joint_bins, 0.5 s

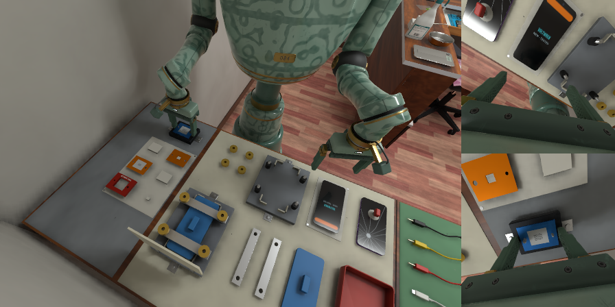R joints -23 1 10 116 42 -112 51, 213 -299 32, 1 0 -100, -38 -92 -1, 71. L joints 8 -5 -8 101 49 -139 60, 373 174 104, 0 0 -100, 0 -100 0, 110. Torso joints 525. Base. Camera 709 -128 602, -58 0 -82, -7 100 5

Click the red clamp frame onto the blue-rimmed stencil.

129 125 130 135 132 116 132 175 128 128 128 128 128 128 128 255 128 128 128 128
